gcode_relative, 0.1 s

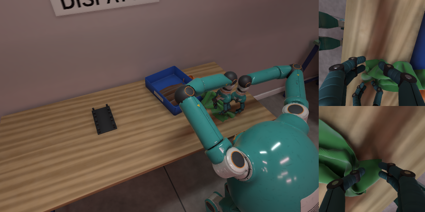R 375 -218 40, -1 0 -100, -89 -45 0, 30, tips 0 -24 145, 12 23 146, -12 23 147. L 380 -61 128, 1 0 -100, 100 2 1, 29, tips 0 24 145, 12 -22 147, -12 -22 147. Base. Camera -80 674 977, 57 -39 -72, -55 -84 1

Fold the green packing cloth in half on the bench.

T1 G91 G1 X0.1 Y0.1 Z-1.6 A0.0 B0.0 C0.0 S29.8
T2 G91 G1 X0.1 Y-0.4 Z-2.3 A-0.1 B0.3 C0.0 S29.0
